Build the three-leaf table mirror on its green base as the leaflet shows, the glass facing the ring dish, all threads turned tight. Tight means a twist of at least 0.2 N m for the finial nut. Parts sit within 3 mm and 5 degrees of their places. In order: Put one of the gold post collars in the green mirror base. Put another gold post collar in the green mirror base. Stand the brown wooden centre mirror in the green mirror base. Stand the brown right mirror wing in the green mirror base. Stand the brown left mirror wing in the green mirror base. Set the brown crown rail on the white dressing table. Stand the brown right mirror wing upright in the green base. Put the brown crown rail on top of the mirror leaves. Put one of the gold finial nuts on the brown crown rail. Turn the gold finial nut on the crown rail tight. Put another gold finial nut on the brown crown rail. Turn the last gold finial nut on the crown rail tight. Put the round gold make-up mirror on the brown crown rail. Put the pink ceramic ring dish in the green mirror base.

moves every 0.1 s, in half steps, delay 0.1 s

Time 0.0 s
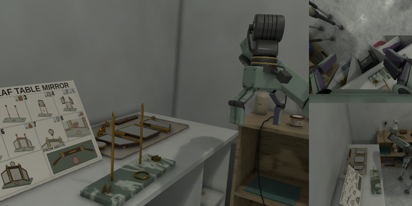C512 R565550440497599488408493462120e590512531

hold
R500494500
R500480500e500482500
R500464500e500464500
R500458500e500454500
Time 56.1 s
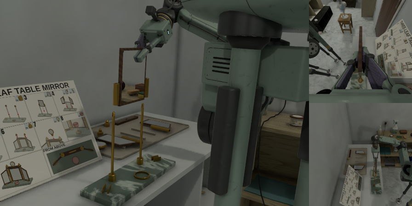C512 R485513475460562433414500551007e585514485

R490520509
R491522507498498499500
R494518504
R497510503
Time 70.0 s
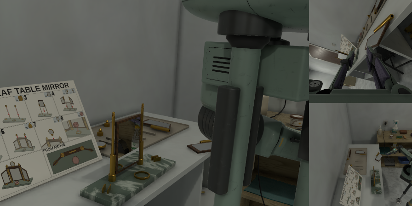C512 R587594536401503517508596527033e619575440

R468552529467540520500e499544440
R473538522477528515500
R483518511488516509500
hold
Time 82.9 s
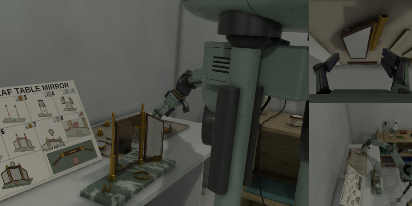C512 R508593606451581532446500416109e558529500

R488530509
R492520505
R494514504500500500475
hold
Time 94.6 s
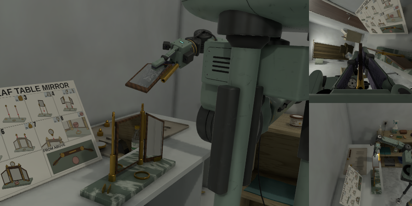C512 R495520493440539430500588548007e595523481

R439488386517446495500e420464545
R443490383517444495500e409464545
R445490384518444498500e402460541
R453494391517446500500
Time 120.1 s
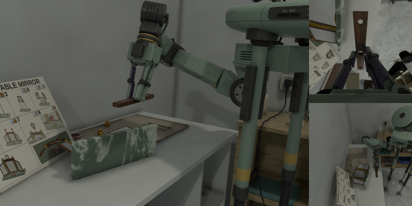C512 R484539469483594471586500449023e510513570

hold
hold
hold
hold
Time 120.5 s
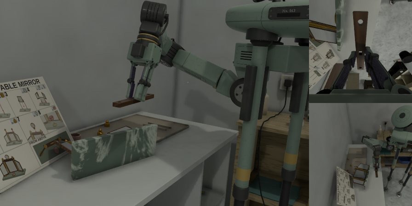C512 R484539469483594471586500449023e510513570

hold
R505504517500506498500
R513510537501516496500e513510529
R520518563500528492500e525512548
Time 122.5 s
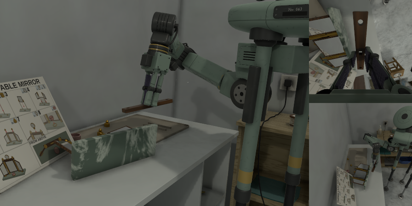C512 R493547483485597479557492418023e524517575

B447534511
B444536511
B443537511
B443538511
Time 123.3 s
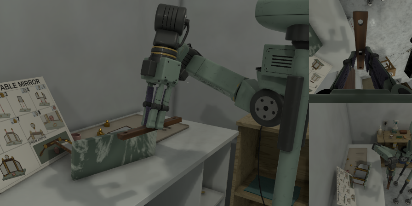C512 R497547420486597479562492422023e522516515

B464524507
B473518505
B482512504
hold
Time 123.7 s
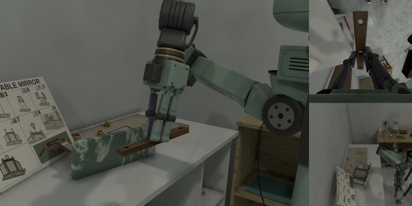C512 R499547401486597479564492423023e522516498

hold
hold
hold
hold
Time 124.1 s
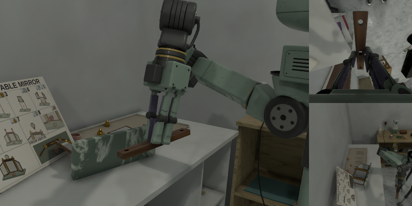C512 R499547401486597478564492423023e522517498

hold
hold
R505506518501510498500
R511512539501522496500
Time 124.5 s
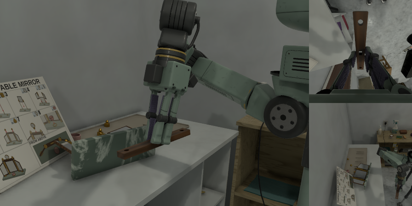C512 R499547401486597479563492423023e523516499

R519520567502536492500
R523526591505548491500
R528532609505558489500
R528532619508562488500
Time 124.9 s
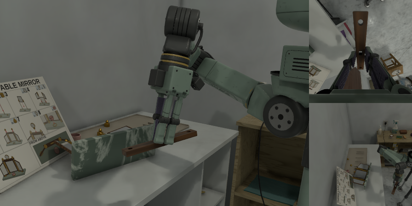C512 R503552416485598484539491408023e535518511

R529534626508566488500
R527534623507566490500
R529536626507568492500
R529534626509568492500
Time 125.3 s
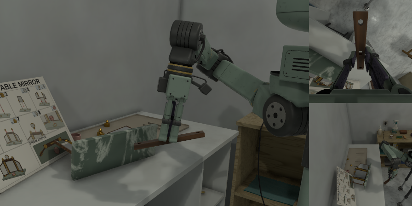C512 R509559442488599495491494401023e559521525

R529532624509568492500
R529534626510568495500
R527534625509568497500e620490511
R528534628509568497500e623466495
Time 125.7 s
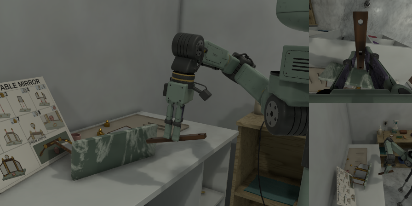C512 R515566467492600505445500416023e583522530

R529532626511566497500e608468489
R528532628511566499500e591488488
R528534628513566500500
R529534626513564500500
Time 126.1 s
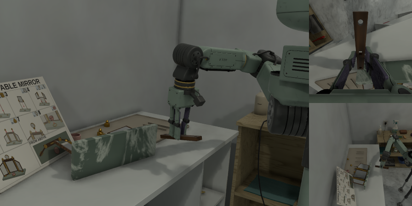C512 R521573493499599513413505451023e603519527

R528534628513562500500
R527532625512560502500
R529532626514558502500
R529534626516558503500
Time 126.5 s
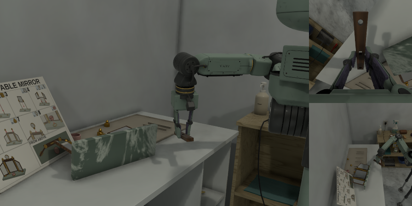C512 R527581520506598520400508495023e613520525

R527534625516554503500
R526534627516554503500
R526534621516550503500
R525536610516544503500
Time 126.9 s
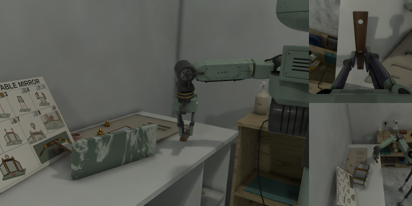C512 R534588545514596525406505534023e615522525

R518538587512532502500
R511540560510522501500
R503536532506512502500
R498530512
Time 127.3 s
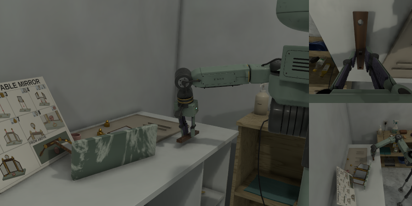C512 R538596561519594528416501554023e614526527

R497520503
R498512499500500500517
hold
hold
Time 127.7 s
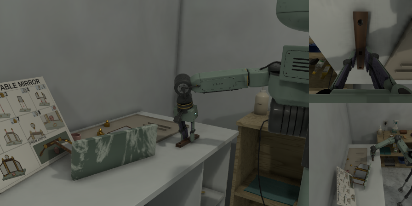C512 R538600562519594529416500555026e613528527

hold
hold
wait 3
E492500
E470498
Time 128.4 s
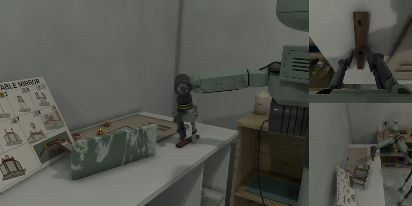C512 R537599562519594529416500555040e613528527

E437496
E403494
E380492
E372492
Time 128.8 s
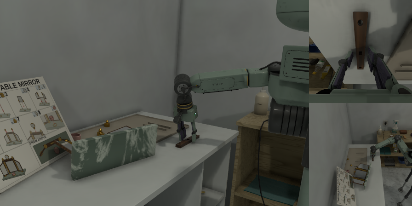C512 R537599562519594529416500555040e613527527

E382492
E407494
E443496
hold
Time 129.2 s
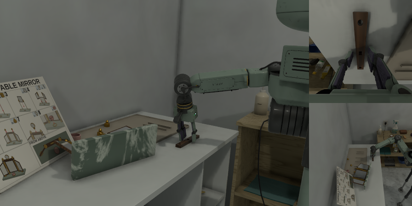C512 R537599562519594529416500555040e613527527

hold
hold
hold
hold
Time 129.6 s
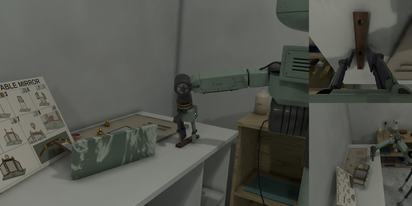C512 R537599562519594529416500555040e613527527

hold
R500488500
R499472498498500501493e503496498
R493454492489502501500
R486448483476504502500
R478446473463512504500
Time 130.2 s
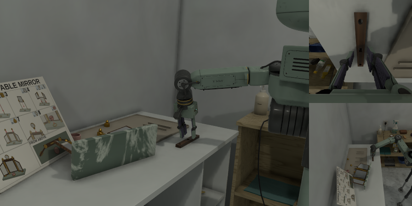C512 R537593561519595524417502555033e613526527

R469446465451520507500
R463454461446532505500e450488509
R456460462444542506500e443482509
R449464466446552505500e442482507
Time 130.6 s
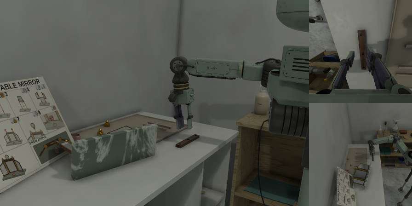C512 R530583553515598487427520565033e603524529

R446470473449558503500e448502509
R438480479453562498500e447522511
R432488485453566494500
R422496491454568491500
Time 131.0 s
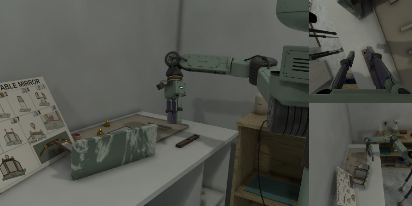C512 R518577548501587450458546578033e592527531

R416502496453568489500
R408510499451566486500
R402518504448564485500
R400524505450556484500
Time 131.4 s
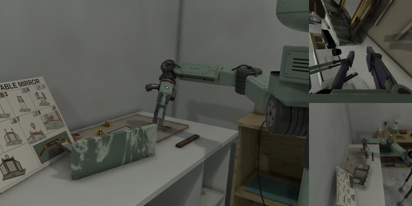C512 R500577548478566428500574567033e579538532

R404524508454550487500
R423520506465538490500
R447516507474526494500
R471510505486514496500
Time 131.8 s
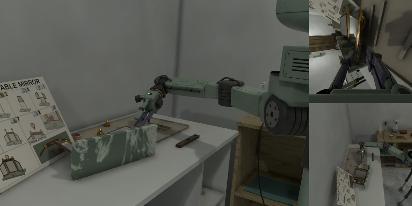C512 R482581549459546421525589539033e567548530

hold
hold
hold
hold
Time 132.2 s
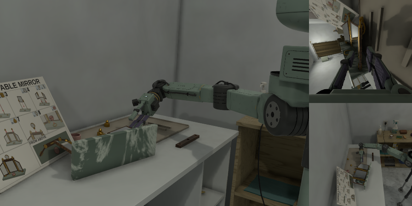C512 R480582550456543421527590534033e565549529

R492506490
R487510480
R483516469498502501500
R480520463
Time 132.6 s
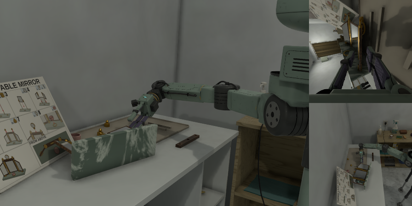C512 R478584547456543421527590534033e568550530

R477522462499502503500
R478520464
R486514476
R491508484500500500467
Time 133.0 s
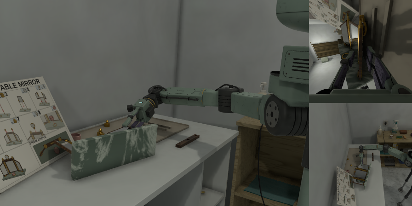C512 R474588539455542421526591533033e571552530

R495504491
hold
hold
hold
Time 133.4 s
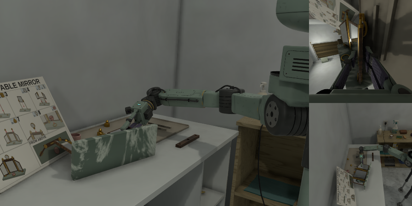C512 R473589538455542421526591533014e571553530

hold
hold
hold
hold
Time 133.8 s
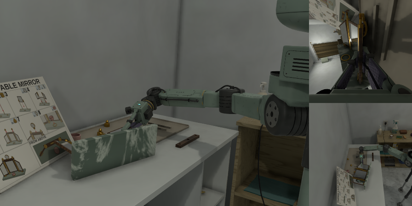C512 R473589538455542421527591533007e571553530

hold
R502496499502500503500
R504490495507500508500
R509482491511498512500
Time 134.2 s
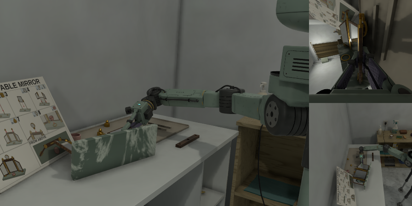C512 R473588538454542422526591534007e573552531

R514474488516498516500e554478507
R516470484520498519500
R518470483521498521500
R519472480521498521500
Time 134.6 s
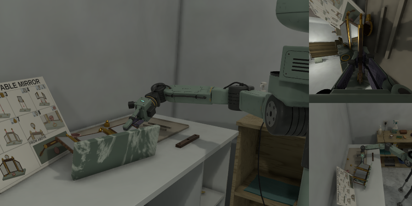C512 R475583535449546428516588544007e585548532

R521472479521496521500
R522474478521496521500
R522476478521496521500
R521478479520496519500
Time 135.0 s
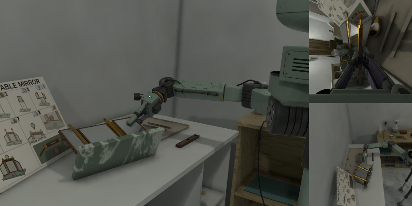C512 R479578531441548434504582557007e598547532

R519482480519496517500
R515488485514498513500
R510492490509498509500
hold
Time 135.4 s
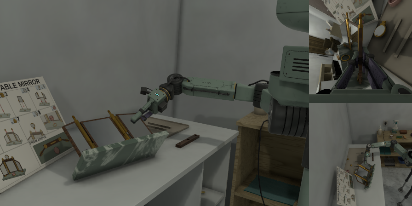C512 R483574528436548440495575566007e606547530

R502500499503498501500
hold
hold
R504498495504498503500
R509494491508498507500
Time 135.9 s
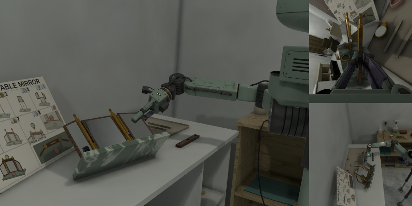C512 R483574527436548440493574567007e607547530

R516492484514498513500
R521490479518498515500
R523490476521498518500
R525490475522498520500
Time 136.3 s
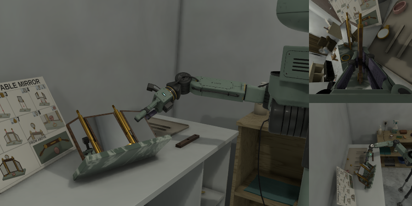C512 R487571523430547446485564575007e615548528

R528492473523498521500
R527494474523500521500
R528496473525500520500
R527500474522500520500
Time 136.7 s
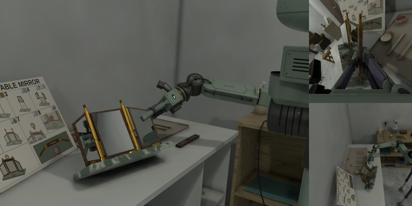C512 R493569517423543454476547585007e627552522

R527502474522500520500
R527504474522500520500
R527506474522500520500
R525508475522500520500
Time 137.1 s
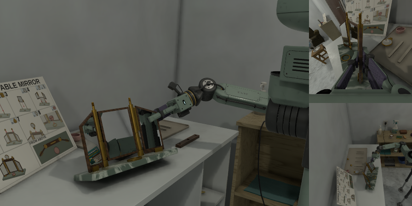C512 R499569511416538460470529591007e637559515

R522508478521500518500
R519508480518500515500
R515508485514502513500
R510508490512502509500
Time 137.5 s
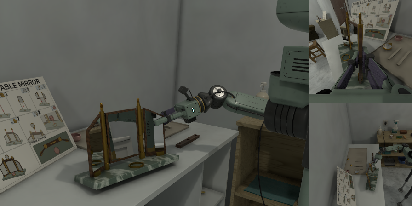C512 R504570506412532464467512593007e644567508

R510508492509502509500
R508508493509502509500
R506506494509502509500
R504506495507502508500
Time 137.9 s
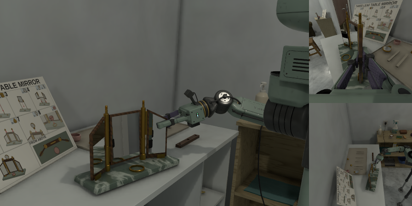C512 R506571503410528467466503594007e647572503

R503504496505502504500
R502504499502502503500
hold
R500502500
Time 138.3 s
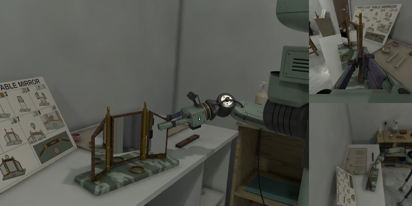C512 R507572503409526468467500594007e648575501

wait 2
R499502498
R497502495
R494502490
R490502485
R487502480
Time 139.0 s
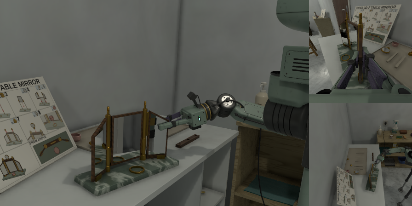C512 R507572502409527469467499595007e649574501

R481502474e494484515
R479502470e491482517
R482502471e490490515
R487502477
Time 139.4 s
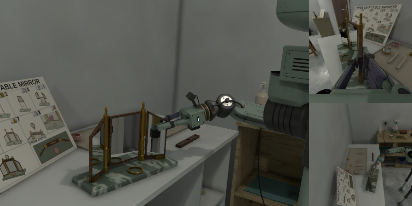C512 R505572500409527470468499595007e648571502

R488502479
R490502483
hold
hold
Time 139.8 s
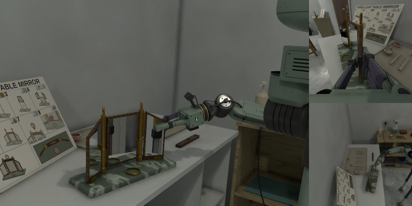C512 R504572499409527469468499595007e648570503

R492502486500498500523
hold
hold
hold
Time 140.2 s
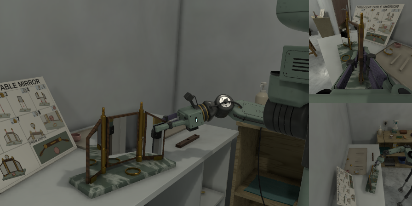C512 R503572497409527469468499595018e647570504

hold
hold
hold
hold
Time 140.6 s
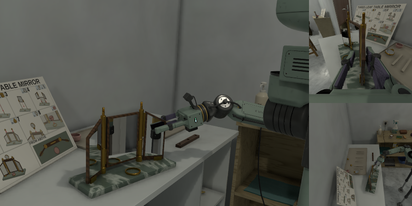C512 R503572497409527468467499594030e647570504

hold
R509498504
R519494510
R533490518
R543486524500498500500
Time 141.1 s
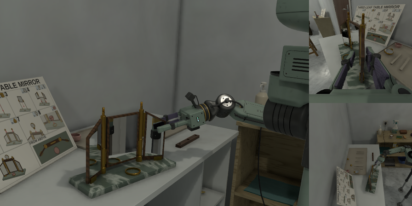C512 R507571499409527469467499594030e650571501

R553484530500496500500
R555484533500492500503
R547488540500486500500
R533490543500480500500
